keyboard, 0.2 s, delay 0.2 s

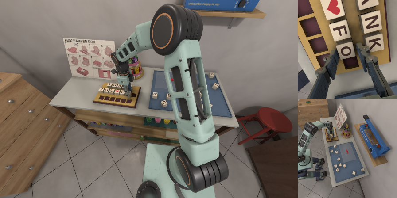R -147 564 472, 0 100 0, 16 0 99, 43. Base. Camera 1431, 0 81 59, 100 0 0

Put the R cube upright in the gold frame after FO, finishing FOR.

> d1 r11 x1
